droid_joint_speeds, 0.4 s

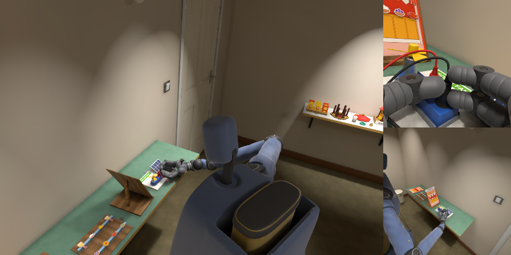R joints 63 71 -99 113 16 28 146, 712 -203 838, 39 92 -2, 91 -39 17, 2, tips 0 -14 159, 15 10 160, -15 11 161. Torso joints 568. Base. Camera -394 632 1950, 62 -61 -49, -67 -74 7

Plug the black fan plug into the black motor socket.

[-0.04, -0.02, 0.00, -0.03, 0.02, 0.02, -0.02, 1.00, 0.000, 0.006, -0.005, 0.000, -0.006, -0.003, 0.000, -0.005, -0.003, -0.001, 0.000, 0.000, 0.000]
